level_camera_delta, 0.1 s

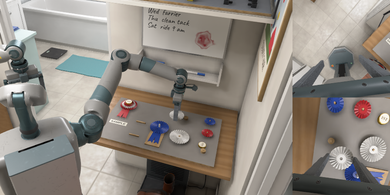R 209 1036 1280, 1 100 1, -27 1 -96, 87. L -536 789 1059, 0 100 0, 85 0 52, 128. Base. Camera 1118, 1 58 81, 100 -3 0

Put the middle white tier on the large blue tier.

R444500467499548501496 L500500500500500500500 B500500500
